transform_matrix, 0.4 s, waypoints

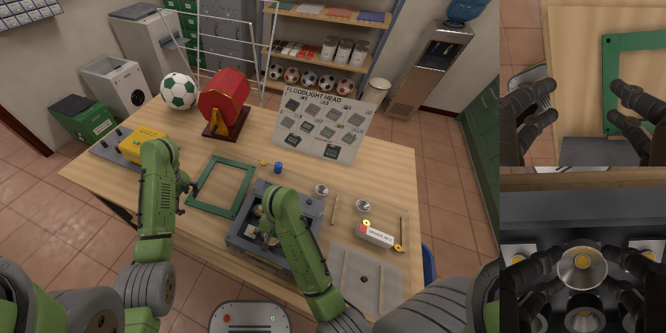R 351 -76 90, 0 0 -100, 41 91 0, 37, tips 19 -26 146, 18 26 146, -18 26 146, -18 -27 146. L 461 235 147, 0 0 -100, 91 -42 0, 54, tips 19 35 146, 18 -35 147, -18 -35 146, -18 36 146. Base. Head 0 52. Camera 108 1 793, 62 0 -78, 0 -100 0
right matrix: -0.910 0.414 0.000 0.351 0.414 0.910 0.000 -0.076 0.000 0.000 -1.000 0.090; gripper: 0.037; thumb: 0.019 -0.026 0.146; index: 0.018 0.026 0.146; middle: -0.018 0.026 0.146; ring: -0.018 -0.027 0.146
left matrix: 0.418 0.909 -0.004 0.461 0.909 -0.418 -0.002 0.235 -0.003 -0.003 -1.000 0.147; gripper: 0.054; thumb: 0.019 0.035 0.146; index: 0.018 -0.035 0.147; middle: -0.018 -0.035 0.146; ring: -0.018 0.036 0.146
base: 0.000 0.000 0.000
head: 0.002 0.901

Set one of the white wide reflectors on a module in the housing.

right matrix: -0.910 0.414 0.000 0.351 0.414 0.910 0.001 -0.076 0.000 0.001 -1.000 0.090; gripper: 0.043; thumb: 0.019 -0.029 0.146; index: 0.018 0.029 0.146; middle: -0.018 0.029 0.146; ring: -0.018 -0.029 0.146
left matrix: 0.418 0.908 -0.002 0.461 0.908 -0.418 -0.002 0.235 -0.002 -0.001 -1.000 0.146
